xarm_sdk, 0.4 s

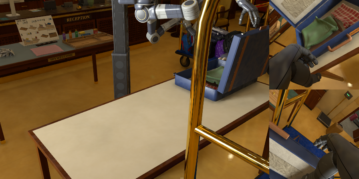R 695 -274 506, 1 0 -100, 75 -66 1, 85, tips 15 -3 124, 21 96 126, 4 97 126, -13 97 121, -27 96 106. L 422 308 212, 0 0 -100, -75 67 0, 22, tips 15 -28 125, 21 -65 126, 4 -65 126, -12 -66 122, -28 -68 109. Base. Camera 238 -1960 866, -12 89 -43, 99 12 -2
right.set_servo_cartesian([695.4, -273.6, 506.2, 179.7, -0.1, 48.6])
right.set_gripper_position(752)
right.move_thumb(14.9, -3.5, 124.3)
right.move_index(21.0, 96.4, 125.8)
right.move_middle(4.0, 96.6, 125.5)
right.move_ring(-12.6, 96.9, 121.3)
right.move_little(-27.2, 96.1, 106.5)
left.set_servo_cartesian([421.7, 308.0, 211.7, 180.0, -0.2, -131.8])
left.set_gripper_position(195)
left.move_thumb(14.6, -28.2, 124.7)
left.move_index(20.8, -65.3, 125.8)
left.move_middle(4.2, -65.2, 125.5)
left.move_ring(-12.1, -66.4, 122.0)
left.move_little(-27.8, -67.9, 109.3)
base.move(0.0, 0.0, 0.0)

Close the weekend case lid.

right.set_servo_cartesian([698.0, -275.8, 502.5, 180.4, -0.1, 48.1])
right.set_gripper_position(633)
right.move_thumb(15.5, 10.0, 125.4)
right.move_index(21.0, 90.8, 126.3)
right.move_middle(4.1, 92.2, 125.5)
right.move_ring(-12.6, 91.2, 121.3)
right.move_little(-27.2, 92.0, 108.0)
left.set_servo_cartesian([421.6, 308.1, 211.8, 180.0, -0.2, -131.8])
left.move_thumb(14.5, -28.3, 124.8)
left.move_index(20.8, -65.2, 125.9)
left.move_middle(4.2, -65.7, 125.6)
left.move_ring(-12.1, -66.3, 122.0)
left.move_little(-27.7, -68.3, 109.2)
base.move(-0.1, 0.1, 0.0)
